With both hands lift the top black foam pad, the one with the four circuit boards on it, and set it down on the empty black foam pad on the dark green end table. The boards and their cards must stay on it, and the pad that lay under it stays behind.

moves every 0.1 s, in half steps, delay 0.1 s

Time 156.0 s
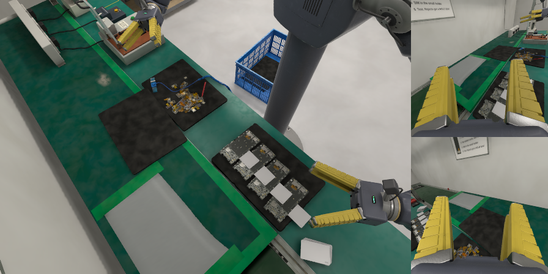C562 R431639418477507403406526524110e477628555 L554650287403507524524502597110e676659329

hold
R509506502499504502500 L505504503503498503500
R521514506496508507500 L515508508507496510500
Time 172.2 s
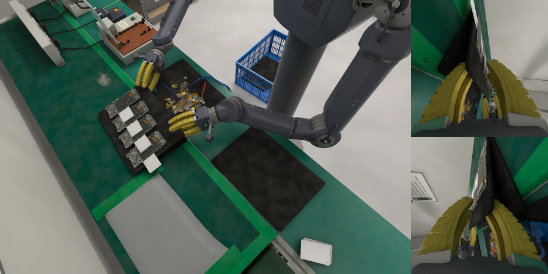C562 R419695418465529411511596527036e478647541 L456696365406529484471404494039e594693354

R498492499520500492538 L496492501504502478535
R498494499519500492500 L498496499504500480500
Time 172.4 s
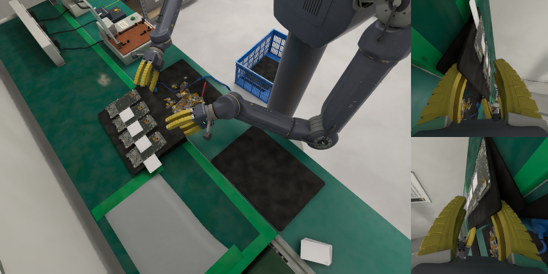C562 R419695417466537413514593534063e470638541 L455695365409537484463407494066e591691352

R499498498519500492500 L496496499503500482500
R499500496517498495500 L493498498504500484500
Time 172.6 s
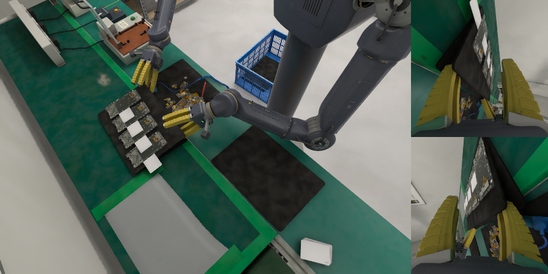C562 R419694417467543416516590540088e464629540 L455694365412544485456410493088e588691351

R504502501513498496500 L501502502502500487500
R513508509509500495500 L508506506502500491500
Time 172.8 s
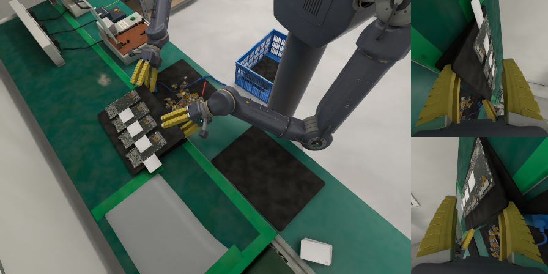C562 R419694417468550419518587547088e457620536 L454694365415550486450414491088e584690352

R516508512 L511506509
R516508510 L511506509
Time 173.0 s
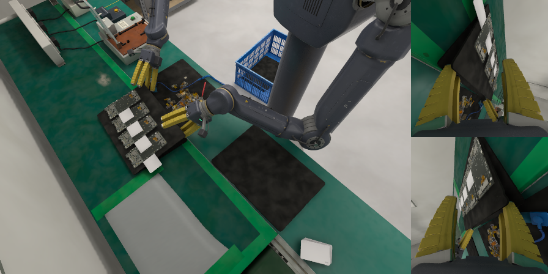C562 R420694418469552421519585548088e456619536 L455695365416552486448415491088e584690352

R513506509 L511504509
R512502507 L511502507
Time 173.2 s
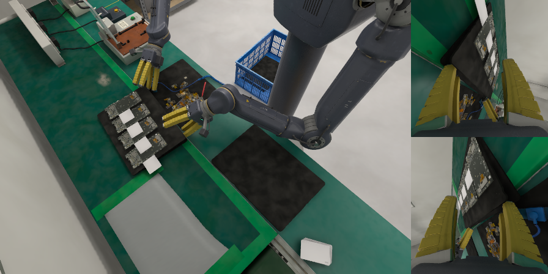C562 R421695419469553421520585549088e457618537 L456695366416553486448415491089e585690353

R510502505 L510500505
R510500505 L510502505
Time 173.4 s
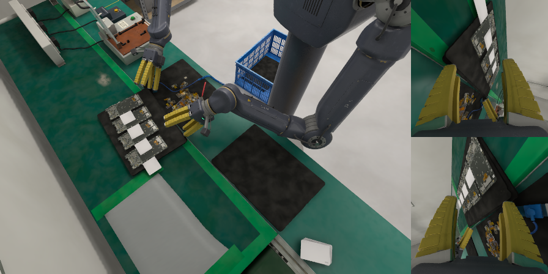C562 R422695420469553421520585549088e458619538 L457696367416553486448415491088e586691353

R516496510 L516496510
R524488518 L524488516
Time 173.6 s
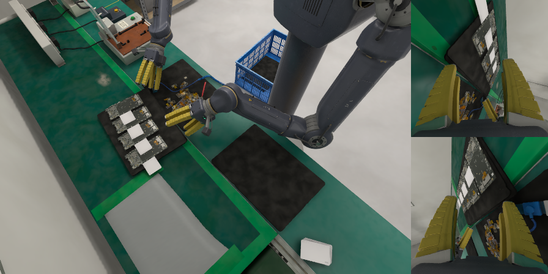C562 R424695421469553421520585549088e459619539 L459696368416553486448415491088e588691354

R537468526 L537468526
R550446533 L548448536
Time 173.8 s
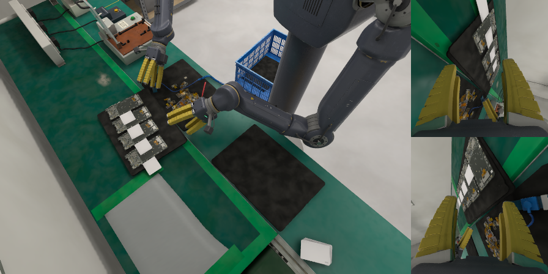C562 R426694422469553421520585549088e459618541 L461694369416553486448415491088e589692355

R550438535 L550438535
R545442530 L545442530
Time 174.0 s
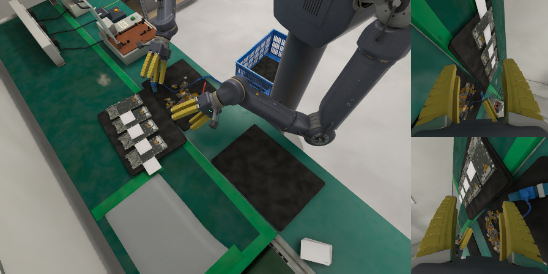C562 R431689425469553421520585549088e461614545 L466689373416553486448415491088e591693358

R529462519 L529462519
R512484507500498500500 L511484509
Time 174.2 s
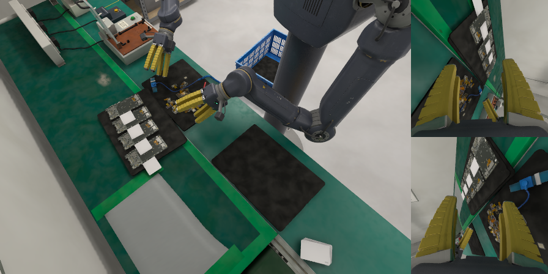C562 R437682429469553421520585549088e464608551 L472682377416553486448415491088e593694363

hold
hold
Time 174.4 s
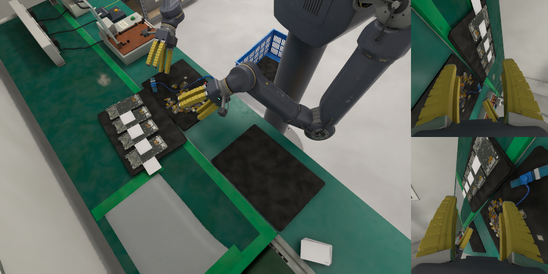C562 R437681430469553421520585549088e464607551 L472681377416553486448415491088e593694363

hold
hold
